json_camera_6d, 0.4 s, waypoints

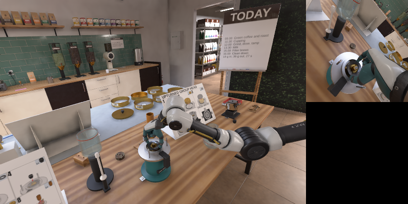R 3 190 657, 7 93 37, -86 -13 50, 35, tips 15 12 124, 15 78 125, 6 45 63, -10 43 56, -22 42 51. Base. Camera 1380, -7 -92 -37
{"arm": {"position": [0.003, 0.190, 0.657], "rotation": [-0.513, 0.355, -0.782, -0.855, -0.134, 0.501], "gripper": 0.035, "thumb": [0.015, 0.012, 0.124], "index": [0.015, 0.078, 0.125], "middle": [0.006, 0.045, 0.063], "ring": [-0.010, 0.043, 0.056], "little": [-0.022, 0.042, 0.051]}, "base": [0.000, 0.000, 0.000]}

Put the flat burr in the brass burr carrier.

{"arm": {"position": [0.003, 0.190, 0.658], "rotation": [-0.513, 0.355, -0.781, -0.855, -0.134, 0.501], "gripper": 0.043, "thumb": [0.015, 0.006, 0.124], "index": [0.015, 0.086, 0.126], "middle": [0.007, 0.044, 0.066], "ring": [-0.010, 0.042, 0.058], "little": [-0.021, 0.041, 0.052]}, "base": [0.000, 0.000, 0.000]}
